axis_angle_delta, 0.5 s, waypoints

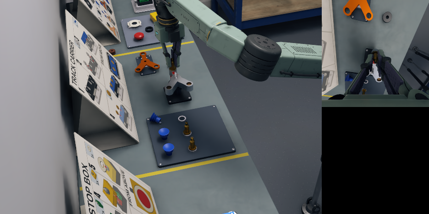R 710 -241 97, 0 0 -100, -98 -17 0, 11. Camera 929 915 923, -11 -75 -66, -97 21 -8

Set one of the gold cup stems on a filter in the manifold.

position: 0.0 0.0 0.0; rotation: -0.44 -0.55 0.71 0.1; gripper: 2.6
